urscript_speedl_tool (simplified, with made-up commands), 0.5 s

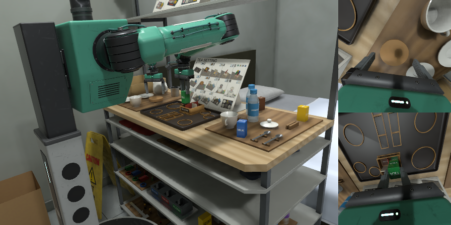R 63 305 1308, 0 100 0, -59 0 81, 30. L -121 357 1577, 1 100 0, -91 0 41, 110. Base. Camera 427, -3 30 95, 100 8 0

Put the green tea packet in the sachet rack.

right: speedl(in_tool([0.001, -0.002, 0.050, 0.00, 0.02, 0.00]), a=5)
right: rq_move(255)
left: speedl(in_tool([0.000, 0.000, 0.000, 0.00, 0.00, 0.00]), a=5)
left: rq_move(0)
set_base([0.000, 0.000, 0.000])
